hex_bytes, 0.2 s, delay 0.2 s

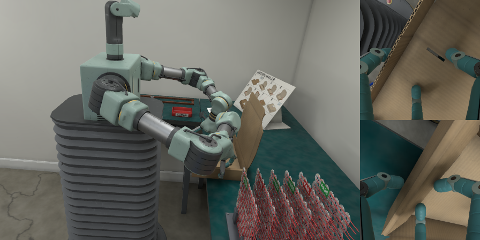R 208 626 925, 1 99 16, 4 -16 99, 48, tips 0 -35 137, 26 16 132, -25 16 132. L 151 635 1155, -29 95 8, 48 8 87, 86, tips 0 53 147, 45 -25 146, -38 -30 146. Base. Camera 661, 3 41 91, 100 -7 0

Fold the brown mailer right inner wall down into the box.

8017EF8638F680E7FCBA28008008007E37F180182B7EB7FD8607D579680F7FC77079C8008008007F87F680C7E67F07FF800800800
